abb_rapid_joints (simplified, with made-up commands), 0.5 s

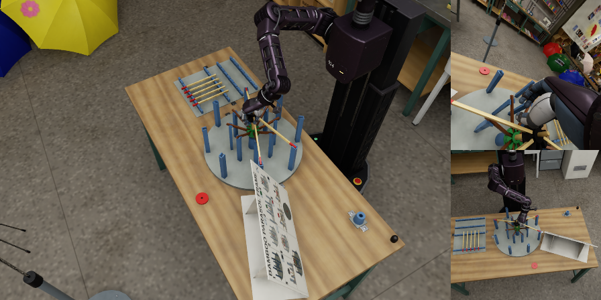R joints 118 5 -123 91 83 -75 119, 548 15 247, 2 3 -100, 83 -56 0, 15, tips 12 25 104, 20 53 105, 6 53 105, -8 33 55, -18 33 50. Torso joints 661. Base. Camera 1045 763 1310, -26 -52 -81, -85 52 -6
MoveAbsJ [118.1,4.9,-122.7,90.7,83.4,-75.2,118.6], v10, fine, tool0;
g_MoveTo 15.1;
Set_thumb [12.1,25.1,104.3];
Set_index [20.4,52.8,105.2];
Set_middle [5.6,52.8,105.1];
Set_ring [-8.5,33.4,55.3];
Set_little [-17.6,32.7,49.9];
Set_torso [660.7];
Set_base [0.0,0.0,0.0];

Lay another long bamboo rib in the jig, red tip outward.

MoveAbsJ [125.4,20.3,-132.7,104.2,81.8,-72.4,128.4], v300, fine, tool0;
g_MoveTo 15.2;
Set_thumb [12.2,25.9,104.3];
Set_index [20.3,52.8,105.2];
Set_middle [5.6,52.3,105.2];
Set_ring [-8.6,33.7,54.7];
Set_little [-18.1,32.6,49.2];
Set_base [0.0,0.1,0.0];
